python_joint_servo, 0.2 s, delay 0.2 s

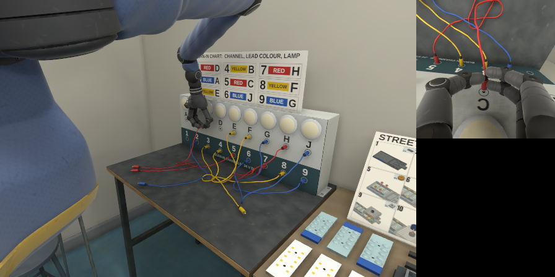R joints 102 14 -123 74 -64 9 86, 956 -86 164, 15 -8 -99, 41 91 -1, 2, tips 0 -13 159, 15 9 159, -15 13 161. Torso joints 777. Base. Camera -148 -495 511, 89 31 -33, 32 -95 -1
arm.servo_j([1.787, 0.240, -2.144, 1.298, -1.116, 0.162, 1.497])
arm.gripper.move(0.002)
arm.move_thumb(0.000, -0.013, 0.159)
arm.move_index(0.015, 0.009, 0.159)
arm.move_middle(-0.015, 0.013, 0.161)
torso.move(0.777)
base.move(0.000, 0.000, 0.000)

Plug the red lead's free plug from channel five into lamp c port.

arm.servo_j([1.780, 0.235, -2.149, 1.256, -1.113, 0.175, 1.467])
arm.gripper.move(0.000)
arm.move_thumb(0.000, -0.007, 0.155)
arm.move_index(0.015, 0.006, 0.157)
arm.move_middle(-0.015, 0.005, 0.157)
